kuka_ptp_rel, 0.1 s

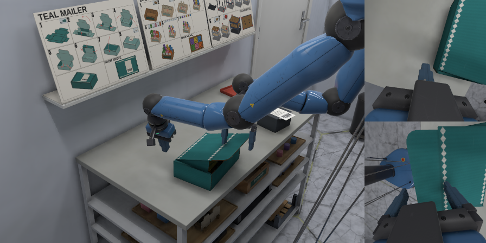R joints -29 11 93 11 -104 -68, 430 26 141, -9 16 -98, 98 17 -6, 94. L joints 4 34 51 19 -82 -85, 644 186 115, 8 -32 -94, -98 -20 -1, 0. Torso joints 825. Base. Camera -114 1022 840, 55 -68 -48, -78 -63 0

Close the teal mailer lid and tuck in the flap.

R: PTP_REL {A1 -0.08, A2 -0.08, A3 -0.64, A4 0.07, A5 0.34, A6 0.04}
R: GRIP(94.0)
L: PTP_REL {A1 -1.36, A2 1.22, A3 -4.60, A4 1.99, A5 3.34, A6 -0.84}
